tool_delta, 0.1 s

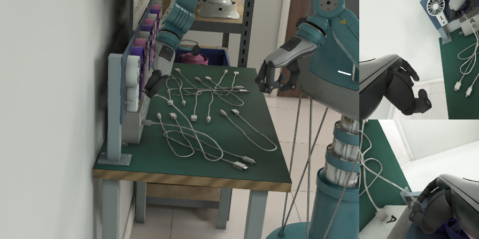R -56 471 1267, -45 90 -1, 3 0 -100, 0, tips 20 37 106, 19 57 108, 6 45 62. L 245 394 1115, 0 100 0, 88 0 47, 13, tips 18 -27 106, 17 -67 107, 6 -43 75. Base. Camera 605, 2 39 92, 100 -6 0

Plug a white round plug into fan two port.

R502497500501504502500t500520487i505479484m500501499 L500500500500500500500t500500500i500500500m500500500
